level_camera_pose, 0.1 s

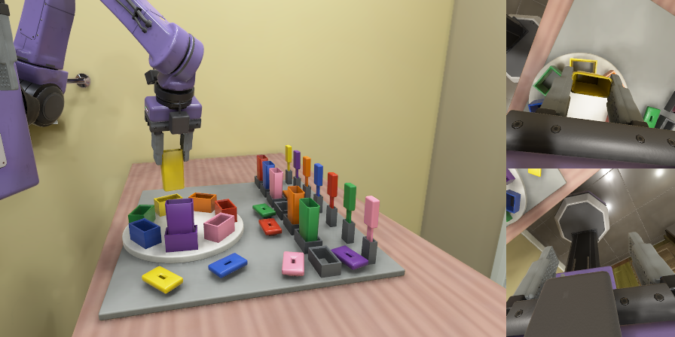R -272 -3 297, 0 100 0, -14 0 -99, 94. L -169 149 638, -20 91 35, 87 0 49, 45. Base. Camera 1174, 0 27 96, 100 1 0
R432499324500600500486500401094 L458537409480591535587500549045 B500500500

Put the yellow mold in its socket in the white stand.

L454540412477591533582500557039
